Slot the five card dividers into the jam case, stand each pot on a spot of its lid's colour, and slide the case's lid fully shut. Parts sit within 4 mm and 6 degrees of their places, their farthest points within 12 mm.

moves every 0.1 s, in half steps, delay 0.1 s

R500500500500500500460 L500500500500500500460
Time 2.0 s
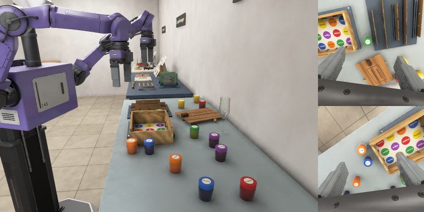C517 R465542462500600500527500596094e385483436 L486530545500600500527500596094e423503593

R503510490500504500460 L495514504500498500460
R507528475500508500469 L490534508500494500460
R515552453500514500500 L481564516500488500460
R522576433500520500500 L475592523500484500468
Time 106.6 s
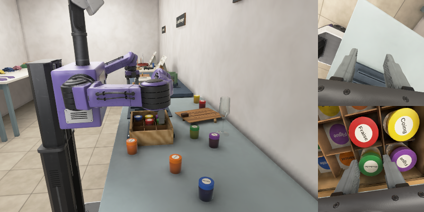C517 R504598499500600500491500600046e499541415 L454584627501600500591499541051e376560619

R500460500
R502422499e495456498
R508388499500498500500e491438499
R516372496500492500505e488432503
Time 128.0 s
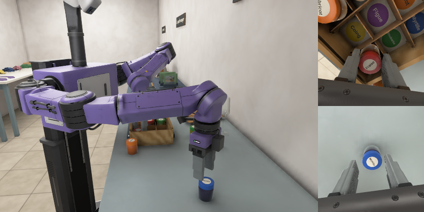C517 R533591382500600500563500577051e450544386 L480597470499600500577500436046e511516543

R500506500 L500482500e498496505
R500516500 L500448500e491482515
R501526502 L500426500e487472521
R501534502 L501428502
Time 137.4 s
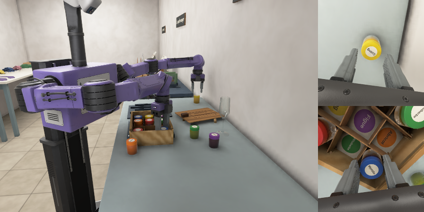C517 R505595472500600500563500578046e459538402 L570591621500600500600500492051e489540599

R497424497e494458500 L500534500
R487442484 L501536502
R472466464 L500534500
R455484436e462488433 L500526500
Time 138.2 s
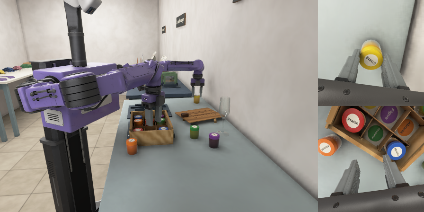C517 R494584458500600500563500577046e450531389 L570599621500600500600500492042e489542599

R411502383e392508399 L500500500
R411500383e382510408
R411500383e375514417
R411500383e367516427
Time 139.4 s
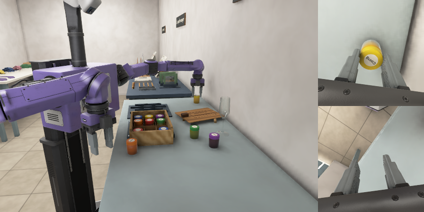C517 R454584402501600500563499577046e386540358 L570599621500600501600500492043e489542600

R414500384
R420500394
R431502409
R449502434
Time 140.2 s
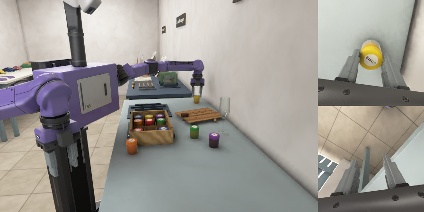C517 R436584378500600500563500578046e355548368 L570599621500600501600500492043e489542600

hold
R500500500
L498486494
L491460484500504500500
L479432465498508501500
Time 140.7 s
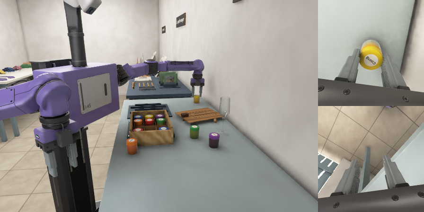C517 R436584378500600500563500577046e355548368 L570597620500600501600500492043e488542600

L467408445498514501500
L455398426500520500500
L445400412500526500500
L438418400502530499500
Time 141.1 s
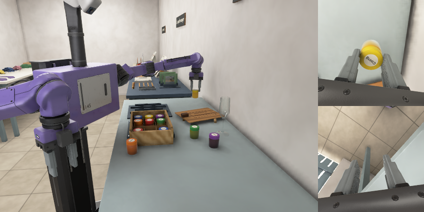C517 R436584378500600500563500577046e355548368 L564583609500600500598500482043e482546604

L431444390500532500500
L426468381500534500500
L423484376501536502500
L423494374501536502500
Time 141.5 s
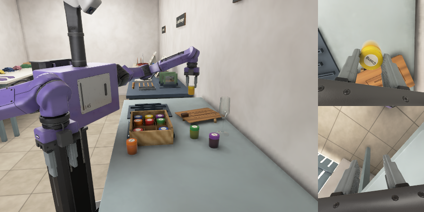C517 R436584378500600500563500577046e355548368 L553576592501600501594499465043e476553607

L422498372499536503500
L419500371499536503500
L419500371499536503500
L417500372499536503500
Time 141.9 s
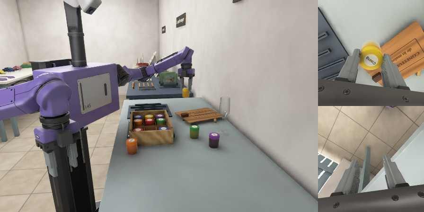C517 R436584378500600500563500577046e355548368 L541575571501600501585500448043e473555608

L416502372499536503500
L416502372499536503500
L414502373499538503500
L413502376499538503500
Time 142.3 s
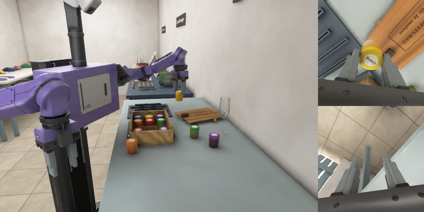C517 R436584378500600500563500577046e355548368 L530575554501600501575500434043e474554608

L411500377499538503500
L409500377498536501500
L407500378498536501500
L406502381498536501500
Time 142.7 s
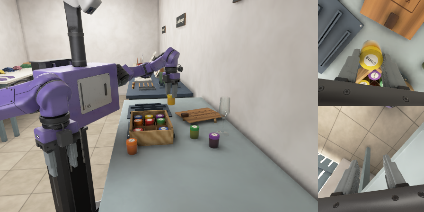C517 R436584378500600500563500577046e355548368 L517575534501600501560500420043e479548606

L404502381499536503500
L404502381499536503500
L404500381499536503500
L404502381499536503500
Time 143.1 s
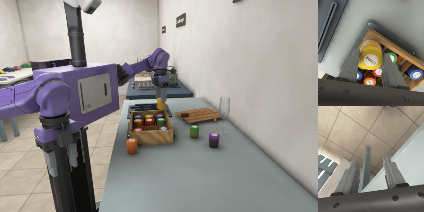C517 R436584378500600500563500577046e355548368 L503575516501600501544500410043e489535599

L404502381499536503500
L404502381499536503500
L407500383497536503500
L413500393497534503500
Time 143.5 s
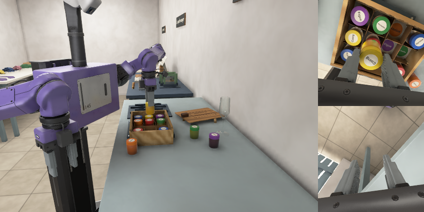C517 R436584378500600500563500577046e355548368 L487575495501600501524501403043e500514577

L426500409497528503500e528452383
L445504434499520503500e520472412
L467506462498512501500
L484522483
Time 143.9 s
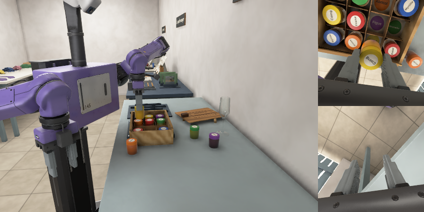C517 R436584377500600500563500577046e355547368 L478576483501600501512501401043e504508563

L493544494
L497560499
L500564500
L500552500
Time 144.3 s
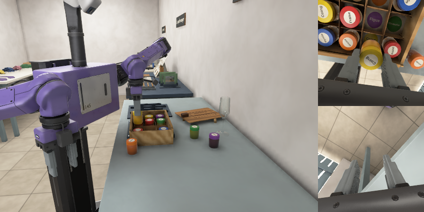C517 R436584378500600500563500577046e355548368 L477582482501600500510500400043e506509559

hold
L498514501
hold
R500500500
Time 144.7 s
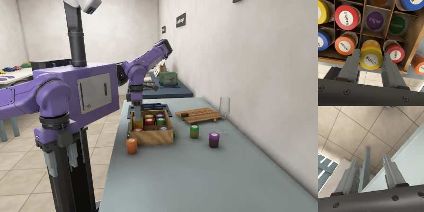C517 R436584378500600500563500577046e355548368 L477588482501600500510500400043e507512557

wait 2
L501510502501500502500
L501522502499502503500
L503532501e513524495
L502538499e514524492
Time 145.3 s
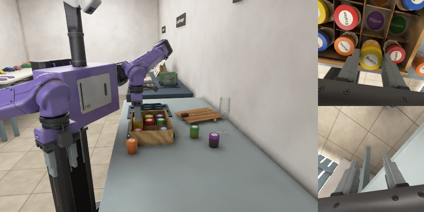C517 R436584378500600500563500577046e355547368 L477590482500600500509500400043e508513557

L500534500500500500500e513520490
L500530500
L498524501
L498522501
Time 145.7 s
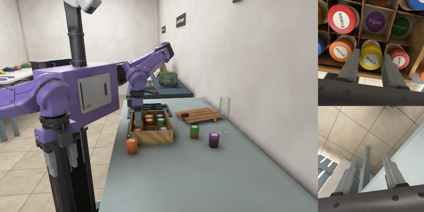C517 R436584378500600500563500577046e355547368 L477595482500600500509500400043e510516555

L500516500
hold
hold
hold
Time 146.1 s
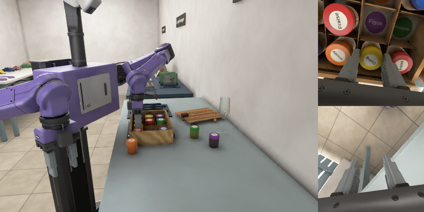C517 R436584378500600500563500577046e355547368 L477597482500600500509500400043e511517555

L500500500500500500503
hold
L501494502
L501464502
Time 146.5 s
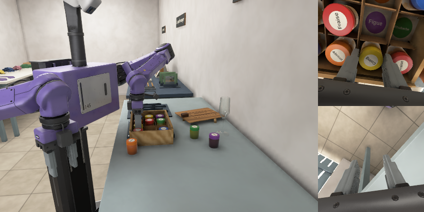C517 R436584378500600500563500577046e355547368 L477597482500600500509500400046e511517555

L500432500
L499424498
L498438490500500500505
L495462467e495482472
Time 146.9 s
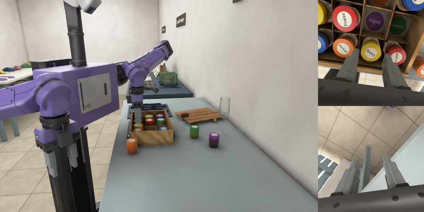C517 R436584378500600500563500577046e355547368 L477587482500600500509500400048e508512557

L493482436e503486434
L490494401e506488394
L485498374e500488368
L484500360e492492359
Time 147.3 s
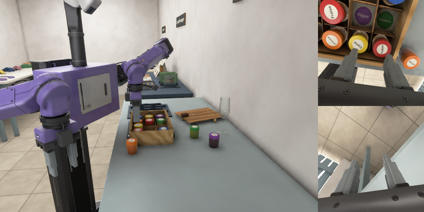C517 R436584378500600500563500577046e355547368 L476585469500600500509500400051e508510544

L482502360e485500362
L485506379e483508384
L487512406
L493526440
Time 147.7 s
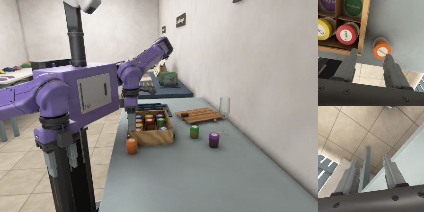C517 R436584377500600500563500577046e355547368 L474586449500600501509501400051e506510524

L496536469
L500532489
hold
hold
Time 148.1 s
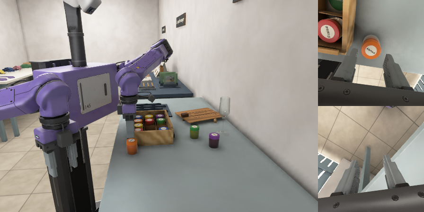C517 R436584378500600500563500577046e355548368 L473590445500600500509500400051e506512519

hold
hold
L500512500
L501522502
L501534502
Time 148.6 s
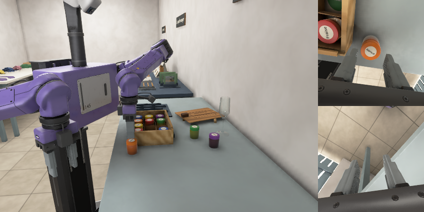C517 R436584378500600500563500577046e355548368 L473591445500600500509500400051e506513519

L501538502
L501538502e508520493
L500532500e508520493
L500522500
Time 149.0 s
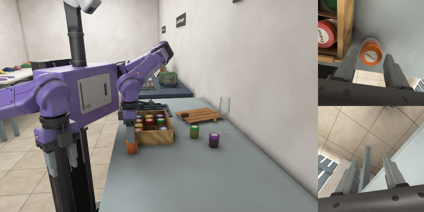C517 R436584378500600500563500577046e355547368 L473597445500600500509500400051e507516518

hold
hold
L498502501500500500490
hold
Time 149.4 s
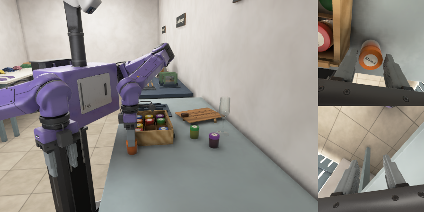C517 R436584378500600500563500577046e355547368 L473599445500600500509500400051e507516517

hold
hold
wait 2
L501474502
L501446502
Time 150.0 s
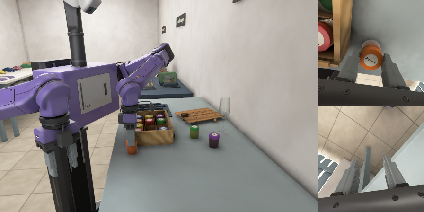C517 R436584378500600500563500577046e355547368 L473599445500600500509500400042e507516517

L503408501e486458525
L505384507e484450535
L519382525e490454556
L539396547e499462576
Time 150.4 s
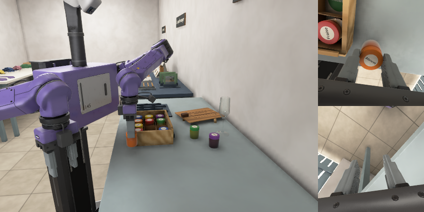C517 R436584378500600500563500577046e355547368 L474588446500600500509500400042e506511520

L561428575e511482601
L578460596e519502620
L590482608e520518632
L594494615e515530637
